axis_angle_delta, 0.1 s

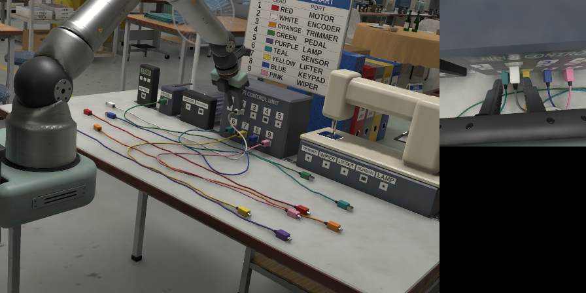R 756 38 935, 49 1 -87, 2 -100 0, 30. Base. Camera -615 -978 1364, 75 58 -32, 64 -76 14

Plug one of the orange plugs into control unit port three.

position: -3.3 2.6 1.3; rotation: -0.03 0.02 1.00 6.9
base: 0.0 0.0 0.0
